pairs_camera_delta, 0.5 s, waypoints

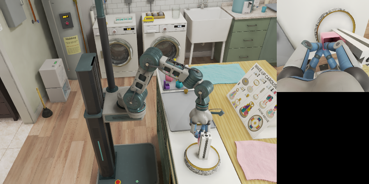R 312 220 1110, 3 89 45, -79 29 -53, 4, tips 0 -12 157, 13 0 157, 0 12 157, -9 0 157. Base. Camera 961, -5 -81 -59

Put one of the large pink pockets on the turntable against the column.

position x=+35 y=+26 z=+17 rotation rx=+1.1 ry=+20.8 rz=+15.1 grip=-4 thumb thumb_x=-1 thumb_y=+12 thumb_z=-6 index index_x=-18 index_y=+0 index_z=-10 middle middle_x=-2 middle_y=-20 middle_z=-13 ring ring_x=+17 ring_y=+0 ring_z=-11
